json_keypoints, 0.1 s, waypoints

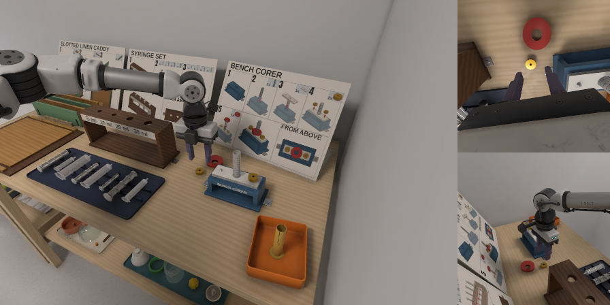R 789 -203 70, 0 0 -100, 3 -100 0, 45. Base. Camera 272 -501 529, 74 29 -60, 36 -93 -1
{"arm": {"points": [788.4, -203.0, 190.2, 787.7, -171.0, 70.1, 789.9, -235.8, 70.4]}, "base": [0.0, 0.0, 0.000]}

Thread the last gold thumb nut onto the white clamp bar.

{"arm": {"points": [790.3, -195.9, 163.8, 787.9, -163.9, 43.7, 793.7, -228.5, 43.9]}, "base": [-0.2, -0.4, 0.000]}
